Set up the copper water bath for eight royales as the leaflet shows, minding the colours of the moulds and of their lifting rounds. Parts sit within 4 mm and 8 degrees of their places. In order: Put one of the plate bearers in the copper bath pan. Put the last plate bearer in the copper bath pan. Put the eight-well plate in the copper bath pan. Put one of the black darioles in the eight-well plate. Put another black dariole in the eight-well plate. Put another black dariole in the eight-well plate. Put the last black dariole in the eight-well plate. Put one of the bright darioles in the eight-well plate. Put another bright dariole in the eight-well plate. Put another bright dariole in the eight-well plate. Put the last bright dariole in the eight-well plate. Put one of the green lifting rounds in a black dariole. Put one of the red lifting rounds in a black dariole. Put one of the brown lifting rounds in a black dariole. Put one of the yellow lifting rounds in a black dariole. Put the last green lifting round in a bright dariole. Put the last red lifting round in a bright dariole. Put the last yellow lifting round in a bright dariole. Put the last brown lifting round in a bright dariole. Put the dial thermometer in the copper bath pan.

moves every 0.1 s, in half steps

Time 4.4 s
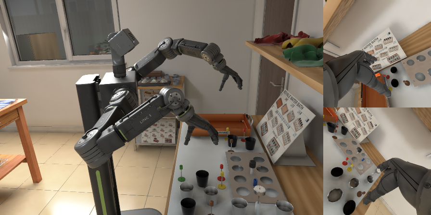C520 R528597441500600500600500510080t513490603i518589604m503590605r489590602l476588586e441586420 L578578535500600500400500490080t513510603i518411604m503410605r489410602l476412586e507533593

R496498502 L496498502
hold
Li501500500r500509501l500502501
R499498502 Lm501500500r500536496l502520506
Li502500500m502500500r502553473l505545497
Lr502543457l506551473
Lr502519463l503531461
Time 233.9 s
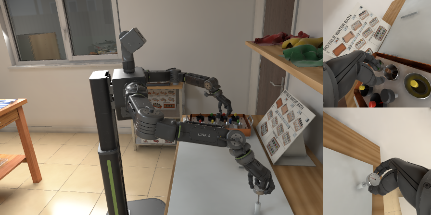C520 R578638426500600500584500445033t513516605i520562605m505561605r492533552l483533547e484579446 L588636601501600501421500561026t513480605i520441605m506441606r492466554l482467549e514588664

R496442502 L476462631
R498424503t501513498i499493499m500494499r500500498l500500498 L476470643
R498408506500496500500 L476476639e441486569
R499404516500488500500 L479478628499502502500
R504414551500480500500r500501498l500501499 L482482601
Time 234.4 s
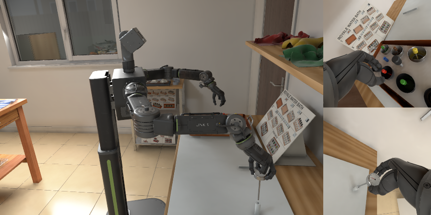C520 R578622428500600500585500448033t513516605i520562606m505561606r492533549l482533545e482578446 L584631628501600500421501562026t513480605i520441605m506441606r492467555l482467550e502586680

R509432590500472500500 L485488572499500502500
R514458623500466500500 L491494542
R517478639500464500500
R518492648500464500500m500494498r499501499l500501499
R518498652502464501500
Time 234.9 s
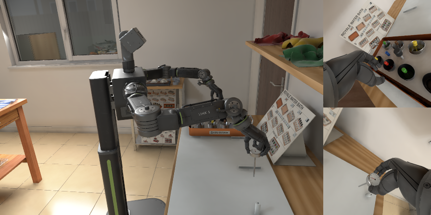C520 R581615452500600499595500469033t513516605i520562606m505561605r492534548l482534543e484577446 L583630635500600500421501561026t513480605i520441605m506441606r492467555l482467550e498585683

R516500651502464501500e542492514 Le503500499
R515500653502462501500e546492517
R515498653500462500500e553488521
R517498654500462500500r500501500
R518498652501464498500
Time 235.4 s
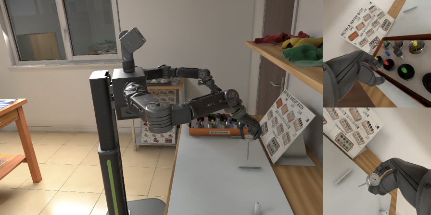C520 R585615482500600499600500494033t513516605i520562606m505561605r491535547l482535543e493576449 L583630635500600500421500561026t513480605i520441605m506441606r492467555l482467550e498585683

R516500651503464499500
R516500651503464499500
R516500651502464501500 L497498501
R516498651500464500500e581486555
R517498649500464500500
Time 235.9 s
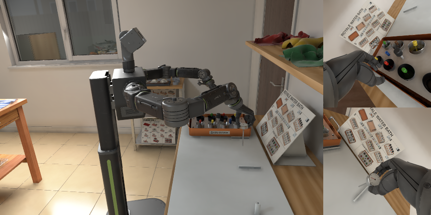C520 R589616512500600500598500519033t513516605i520562606m505561605r491535547l482535543e507574457 L583630635500600500421500561026t513480605i520441605m506441606r492467555l482467550e498585683

R515498650501464498500
R515498650501464498500
R516498648501464498500
R517498649502464501500
R517498649502464501500e573496595
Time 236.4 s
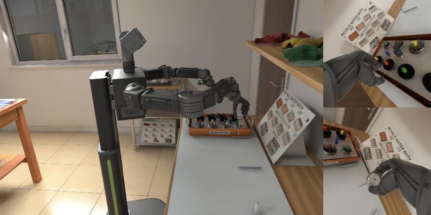C520 R593616542499600499590501543033t513516605i520562606m505561605r491535547l482535543e523573472 L583630635500600500421500561026t513480605i520441605m506441606r492467555l482467550e498586683

R516498651501464498500e569496602
R516498651501464498500e563498607
R515500650501464498500e556504613
R516500648501464498500e551504621
R516500648501464498500
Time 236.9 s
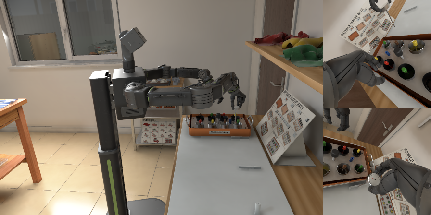C520 R597616573499600499577501564033t513516605i520562606m505561605r491535547l482535543e536572493 L583630635500600500421500561026t513480605i520441605m506441606r492467555l482467550e498585684

R518498648501464498500
R517498647501464498500
R516498641501466498500
R514500630502468497500
R511498602504476498500
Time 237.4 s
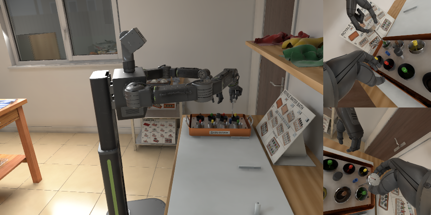C520 R601616601499600499559501581033t513516605i520562606m505561605r491535547l482535543e541575521 L583630635500600500421500561026t513480605i520441605m506441606r492467555l482467550e498585684

R505500571501482498500
R503500538501490498500
hold
hold
hold
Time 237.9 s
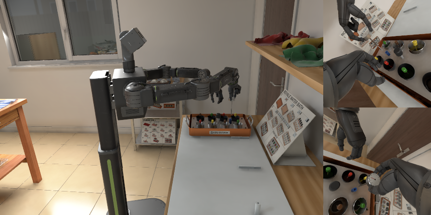C520 R602616609500600500554500584033t513516605i520562606m505561605r491535547l482535543e540576533 L583630635500600500421501561026t513480605i520441605m506441606r492467555l482467550e498585684

R498498496
hold
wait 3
R497498493 L499498494
R497498491
L499498494
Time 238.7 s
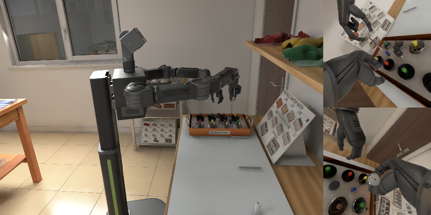C520 R602616608500600500554500584033t513516605i520562606m505561605r491535547l482535543e540576533 L583630635500600499421501561026t513480605i520441605m506441606r492467555l482467550e498585683

hold
hold
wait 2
R495502497
R493504496
R493508496498500499500
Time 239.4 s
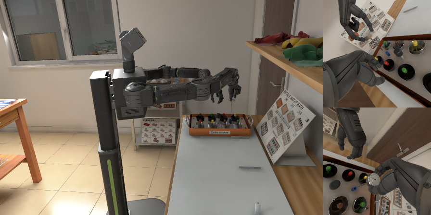C520 R602617608500600500554500584033t513516605i520562606m505561605r491535547l482535543e540576532 L583630635500600499421501561026t513480605i520441605m506441606r492467555l482467550e498585683

R492510494
R492510494
R491510496498500499500
R492510494e500498500 Le505500496
R492512494
